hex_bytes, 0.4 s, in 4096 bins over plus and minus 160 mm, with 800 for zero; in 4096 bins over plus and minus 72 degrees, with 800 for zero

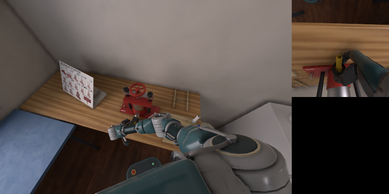R -87 797 312, 69 21 69, -37 92 9, 44, tips 15 17 124, 23 75 125, 6 76 125, -10 43 56, -22 42 51. Base. Camera 838, 0 83 56, 100 0 0

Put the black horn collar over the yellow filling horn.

7E47FD81D800800800B34800800800800800800800800800800800800800800800800800800
